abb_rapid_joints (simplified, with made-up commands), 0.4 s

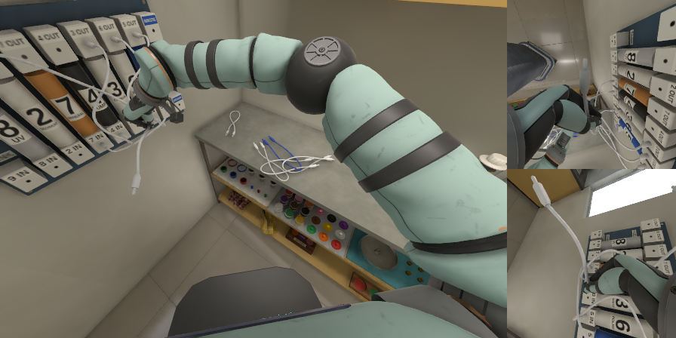R joints 114 10 -94 55 -68 42 123, 519 221 1207, 48 7 -88, -15 99 0, 0, tips 10 39 105, 14 45 106, 5 38 53. L joints 95 106 -57 113 -107 95 0, 440 388 1401, 97 -8 -24, 23 -2 97, 0, tips 13 -35 103, 18 -42 105, 3 -38 105. Torso joints 363. Base. Head -8 48. Camera 84 -8 1491, 64 -9 -76, -14 -99 1
T_ROB_R: MoveAbsJ [114.2,9.8,-94.1,55.2,-67.7,42.0,122.6], v10, fine, tool0;
T_ROB_R: g_MoveTo 0.0;
T_ROB_R: Set_thumb [10.4,38.9,104.6];
T_ROB_R: Set_index [13.9,44.6,105.8];
T_ROB_R: Set_middle [5.4,38.5,52.7];
T_ROB_L: MoveAbsJ [94.6,106.3,-56.8,112.6,-106.7,95.4,0.4], v10, fine, tool0;
T_ROB_L: g_MoveTo 0.0;
T_ROB_L: Set_thumb [12.7,-35.0,103.4];
T_ROB_L: Set_index [17.8,-42.2,105.2];
T_ROB_L: Set_middle [3.1,-38.0,104.9];
Set_torso [363.3];
Set_base [0.0,0.0,0.0];
Set_head [-8.0,48.0];

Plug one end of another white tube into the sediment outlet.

T_ROB_R: MoveAbsJ [114.2,10.1,-94.2,55.5,-67.7,42.0,122.6], v10, fine, tool0;
T_ROB_R: Set_thumb [16.7,68.2,89.6];
T_ROB_R: Set_index [19.9,15.2,89.8];
T_ROB_R: Set_middle [5.4,37.8,52.7];
T_ROB_L: MoveAbsJ [94.7,106.0,-56.7,112.8,-106.9,95.6,0.8], v10, fine, tool0;
T_ROB_L: g_MoveTo 0.4;
T_ROB_L: Set_thumb [13.8,-40.3,102.3];
T_ROB_L: Set_index [17.3,-38.0,103.7];
T_ROB_L: Set_middle [3.5,-35.8,104.0];
Set_base [0.0,0.1,0.0];
Set_head [-7.9,48.0];
